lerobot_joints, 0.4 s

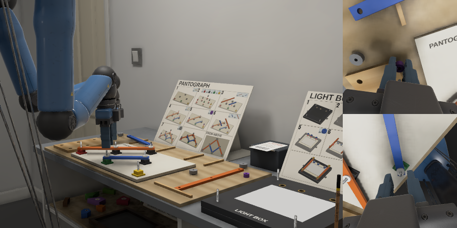R joints -34 -12 126 0 -112 79, 306 -65 925, 2 2 -100, -71 -70 -3, 28. L joints -4 9 95 0 -104 -26, 489 186 880, 1 0 -100, -51 -86 0, 17. Torso joints 752. Base. Camera -429 -1256 1248, 64 75 -16, 76 -65 -1
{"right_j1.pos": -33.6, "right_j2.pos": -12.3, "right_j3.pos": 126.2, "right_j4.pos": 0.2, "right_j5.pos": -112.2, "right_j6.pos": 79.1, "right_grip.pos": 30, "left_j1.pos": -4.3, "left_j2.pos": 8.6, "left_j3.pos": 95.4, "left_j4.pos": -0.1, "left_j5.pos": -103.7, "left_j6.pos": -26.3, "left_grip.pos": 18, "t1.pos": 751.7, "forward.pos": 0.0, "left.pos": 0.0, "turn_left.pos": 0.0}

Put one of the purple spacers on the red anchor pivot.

{"right_j1.pos": -18.7, "right_j2.pos": -10.7, "right_j3.pos": 127.8, "right_j4.pos": 0.0, "right_j5.pos": -114.1, "right_j6.pos": 64.1, "right_grip.pos": 30, "left_j1.pos": -10.9, "left_j2.pos": -2.9, "left_j3.pos": 113.1, "left_j4.pos": -0.1, "left_j5.pos": -110.1, "left_j6.pos": -19.7, "left_grip.pos": 1, "t1.pos": 751.7, "forward.pos": 0.1, "left.pos": 0.0, "turn_left.pos": 0.0}
